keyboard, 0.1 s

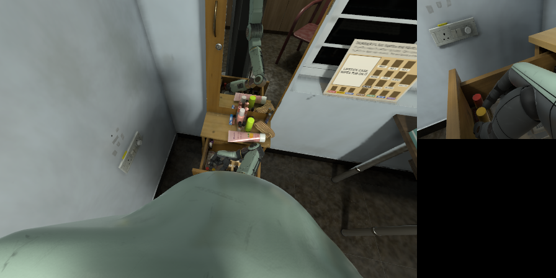R 36 932 351, -50 68 -53, -71 3 71, 14, tips 20 33 149, 20 80 151, 8 52 87, -14 48 79. Base. Camera 1005, 0 86 51, 100 0 0

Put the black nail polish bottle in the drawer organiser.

> d1
